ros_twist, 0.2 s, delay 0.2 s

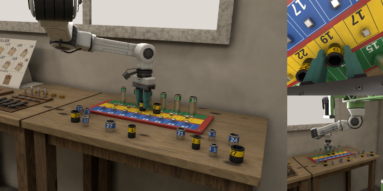R 827 -31 30, 0 1 -100, 40 92 0, 35. Base. Camera -248 -522 356, 88 40 -24, 42 -91 4

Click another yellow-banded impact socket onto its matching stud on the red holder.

twist: {linear: {x: -0.066, y: -0.022, z: 0.158}, angular: {x: 0.00, y: 0.04, z: 0.19}}
gripper: {position: 0.042}
cmd_vel: {linear: {x: 0.000, y: 0.000}, angular: {z: 0.00}}
